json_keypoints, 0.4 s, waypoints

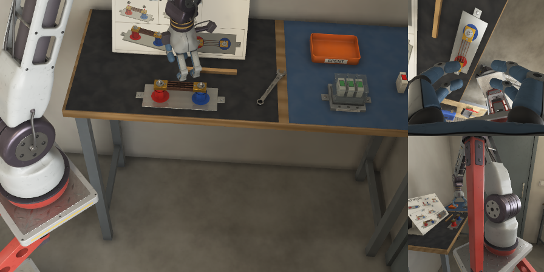R 732 17 1020, 0 0 -100, -31 -95 0, 50, tips 18 -33 132, 18 33 132, -18 33 132, -18 -33 132. Base. Camera 66 -836 2095, 41 46 -78, 77 -63 3
{"arm": {"points": [731.7, 17.0, 1139.8, 742.5, 49.7, 1019.7, 720.9, -16.6, 1019.9], "thumb": [18.4, -32.7, 132.0], "index": [18.4, 32.9, 131.9], "middle": [-18.4, 33.1, 131.5], "ring": [-18.4, -32.8, 131.6]}, "base": [0.0, 0.0, 0.000]}

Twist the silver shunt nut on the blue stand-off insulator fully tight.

{"done": true}
